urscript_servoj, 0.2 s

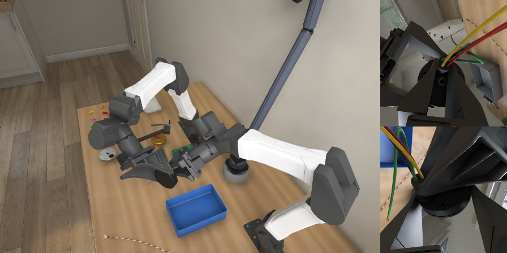R joints 36 24 71 59 37 19, 307 61 218, -26 80 -54, -36 43 83, 72. L joints 67 -19 123 34 144 100, 291 38 204, 90 -5 -44, -34 55 -76, 18. Camera 420 505 791, -30 -70 -65, -92 40 0
servoj([0.6318, 0.4250, 1.2336, 1.0277, 0.6399, 0.3393]) # right
rq_move(12) # right
servoj([1.1772, -0.3369, 2.1470, 0.6001, 2.5173, 1.7472]) # left
rq_move(192) # left

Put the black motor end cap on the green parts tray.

servoj([0.6329, 0.4250, 1.2335, 1.0270, 0.6414, 0.3393]) # right
rq_move(34) # right
servoj([1.1772, -0.3505, 2.1681, 0.5710, 2.5173, 1.7397]) # left
rq_move(226) # left
